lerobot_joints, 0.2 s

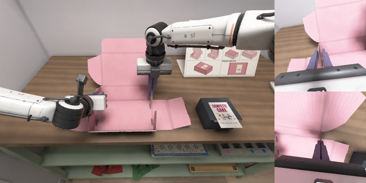R joints 104 9 -118 66 -66 74 -131, 550 -63 924, -1 0 -100, 2 -100 0, 2. L joints 98 41 -125 126 19 -72 111, 538 173 923, 80 1 -59, 1 -100 0, 20. Torso joints 372. Base. Head 0 46. Camera 151 0 1342, 70 0 -72, 0 -100 0
{"right_j1.pos": 103.9, "right_j2.pos": 9.2, "right_j3.pos": -117.8, "right_j4.pos": 66.4, "right_j5.pos": -66.1, "right_j6.pos": 73.6, "right_j7.pos": -130.7, "right_grip.pos": 2, "left_j1.pos": 98.0, "left_j2.pos": 41.1, "left_j3.pos": -124.9, "left_j4.pos": 126.1, "left_j5.pos": 19.0, "left_j6.pos": -72.1, "left_j7.pos": 111.1, "left_grip.pos": 16, "t1.pos": 371.7, "forward.pos": 0.0, "left.pos": 0.0, "turn_left.pos": 0.0, "pan.pos": 0.0, "tilt.pos": 45.9}

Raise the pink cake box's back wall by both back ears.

{"right_j1.pos": 104.0, "right_j2.pos": 9.4, "right_j3.pos": -117.8, "right_j4.pos": 66.8, "right_j5.pos": -66.3, "right_j6.pos": 73.3, "right_j7.pos": -130.5, "right_grip.pos": 0, "left_j1.pos": 98.1, "left_j2.pos": 41.6, "left_j3.pos": -125.0, "left_j4.pos": 126.6, "left_j5.pos": 18.6, "left_j6.pos": -72.1, "left_j7.pos": 111.0, "left_grip.pos": 16, "t1.pos": 371.7, "forward.pos": 0.0, "left.pos": 0.0, "turn_left.pos": 0.0, "pan.pos": 0.0, "tilt.pos": 45.9}
